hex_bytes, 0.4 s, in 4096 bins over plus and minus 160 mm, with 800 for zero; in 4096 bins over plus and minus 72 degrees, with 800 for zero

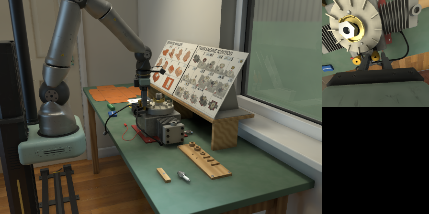R -79 371 1306, 0 100 0, 17 0 -98, 34. Base. Camera 539, 0 29 96, 100 0 0

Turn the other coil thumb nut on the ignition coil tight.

8027FE8007FE8007B9B1D800800800
